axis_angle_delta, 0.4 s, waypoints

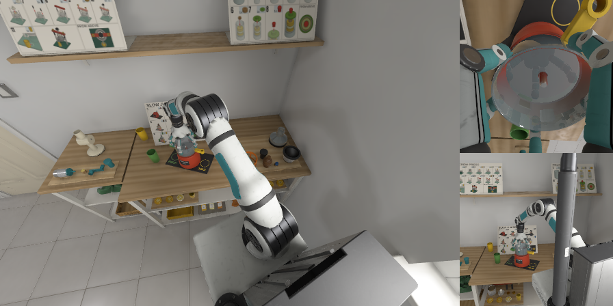R 712 111 930, -1 0 -100, -41 91 0, 117, tips 0 -62 147, 69 -25 147, 44 60 147, -39 50 147, -53 -18 146. Base. Camera 12 154 1647, 55 -28 -78, -45 -89 0

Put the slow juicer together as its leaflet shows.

position: -0.1 0.0 -1.0; rotation: -0.14 0.43 -0.89 0.2; gripper: 10.3; thumb: 0.0 1.5 -0.1; index: -3.4 1.8 -0.2; middle: -2.2 -3.0 -0.1; ring: 2.4 -2.4 -0.6; little: 2.6 1.1 -0.7
base: 0.0 0.0 0.0
